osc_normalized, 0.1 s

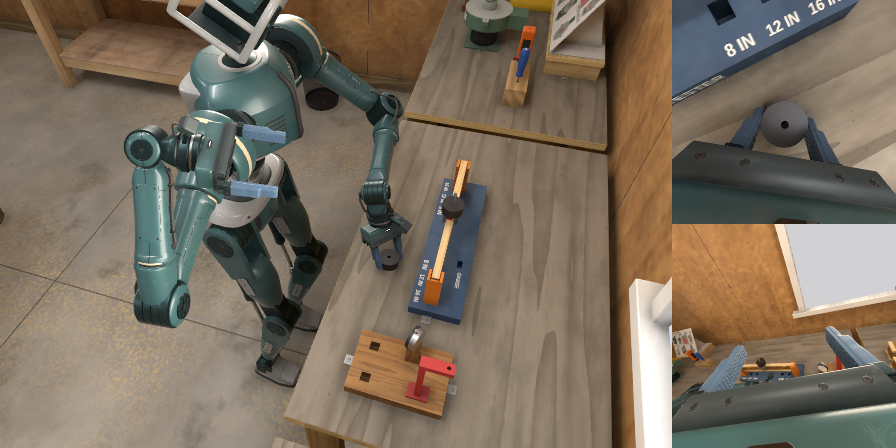R 265 -331 551, 94 29 -19, 27 -96 -11, 110. L 415 -69 15, 26 -22 -94, -63 -78 0, 56. Base. Camera 592 -898 1128, -24 61 -75, 94 33 -4

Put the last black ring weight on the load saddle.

[0.000, 0.000, 0.000, 0.000, 0.000, 0.000, -1.00, 0.004, 0.000, 0.068, -0.004, 0.002, 0.007, 0.17, 0.000, 0.000, 0.000]
